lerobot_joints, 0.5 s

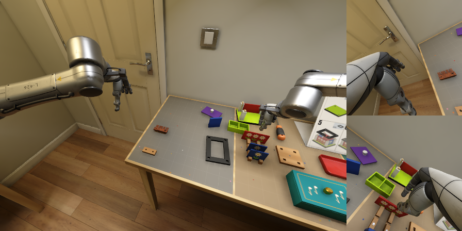R joints 97 82 -108 107 -117 49 -105, 615 -364 115, 1 0 -100, 97 -26 1, 7, tips 16 34 134, 17 68 136, 7 47 80, -11 44 71. L joints 62 69 -47 131 60 -88 72, 603 241 239, 0 0 -100, -100 0 0, 104, tips 9 10 133, 25 -112 135, 7 -113 135, -11 -113 131. Torso joints 658. Camera 138 6 565, 75 5 -66, 7 -100 0
{"right_j1.pos": 96.8, "right_j2.pos": 81.6, "right_j3.pos": -107.7, "right_j4.pos": 107.0, "right_j5.pos": -116.8, "right_j6.pos": 49.4, "right_j7.pos": -104.9, "right_grip.pos": 7, "right_thumb_x.pos": 15.8, "right_thumb_y.pos": 33.9, "right_thumb_z.pos": 134.4, "right_index_x.pos": 16.8, "right_index_y.pos": 67.7, "right_index_z.pos": 136.1, "right_middle_x.pos": 6.7, "right_middle_y.pos": 47.5, "right_middle_z.pos": 79.7, "right_ring_x.pos": -10.6, "right_ring_y.pos": 43.5, "right_ring_z.pos": 71.4, "left_j1.pos": 62.4, "left_j2.pos": 69.5, "left_j3.pos": -47.1, "left_j4.pos": 131.0, "left_j5.pos": 60.1, "left_j6.pos": -88.4, "left_j7.pos": 71.6, "left_grip.pos": 100, "left_thumb_x.pos": 8.8, "left_thumb_y.pos": 9.9, "left_thumb_z.pos": 133.1, "left_index_x.pos": 24.9, "left_index_y.pos": -112.5, "left_index_z.pos": 134.8, "left_middle_x.pos": 6.5, "left_middle_y.pos": -112.5, "left_middle_z.pos": 135.3, "left_ring_x.pos": -11.4, "left_ring_y.pos": -113.2, "left_ring_z.pos": 131.3, "t1.pos": 658.2}

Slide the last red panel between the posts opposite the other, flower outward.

{"right_j1.pos": 91.2, "right_j2.pos": 78.6, "right_j3.pos": -107.7, "right_j4.pos": 106.7, "right_j5.pos": -123.1, "right_j6.pos": 47.7, "right_j7.pos": -99.0, "right_grip.pos": 7, "right_thumb_x.pos": 15.8, "right_thumb_y.pos": 33.8, "right_thumb_z.pos": 134.4, "right_index_x.pos": 16.5, "right_index_y.pos": 67.9, "right_index_z.pos": 136.1, "right_middle_x.pos": 6.6, "right_middle_y.pos": 47.6, "right_middle_z.pos": 79.3, "right_ring_x.pos": -10.5, "right_ring_y.pos": 43.4, "right_ring_z.pos": 70.9, "left_j1.pos": 62.4, "left_j2.pos": 69.5, "left_j3.pos": -47.0, "left_j4.pos": 131.1, "left_j5.pos": 60.1, "left_j6.pos": -88.4, "left_j7.pos": 71.7, "left_grip.pos": 100, "left_thumb_x.pos": 8.8, "left_thumb_y.pos": 9.9, "left_thumb_z.pos": 133.1, "left_index_x.pos": 24.9, "left_index_y.pos": -112.5, "left_index_z.pos": 134.8, "left_middle_x.pos": 6.5, "left_middle_y.pos": -112.5, "left_middle_z.pos": 135.3, "left_ring_x.pos": -11.4, "left_ring_y.pos": -113.2, "left_ring_z.pos": 131.3, "t1.pos": 658.3}
